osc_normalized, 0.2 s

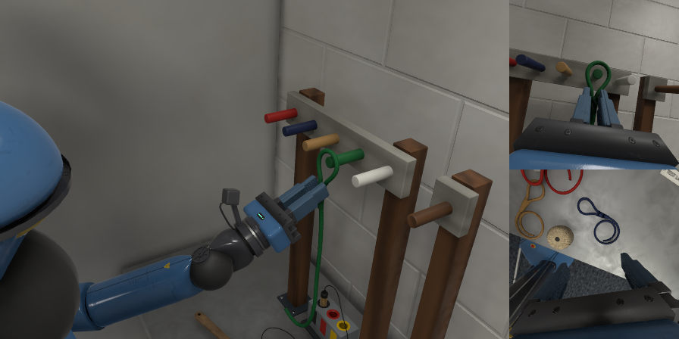R 340 -427 981, 4 0 -100, 35 -94 2, 94. L 587 -123 1304, 87 -25 43, -27 -96 0, 17. Base. Camera 42 -535 1728, 60 62 -50, 72 -69 1

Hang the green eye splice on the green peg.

[0.000, 0.000, 0.000, 0.000, 0.000, 0.000, -1.00, 0.101, -0.029, 0.002, 0.000, 0.000, 0.000, 1.00, 0.000, 0.000, 0.000]
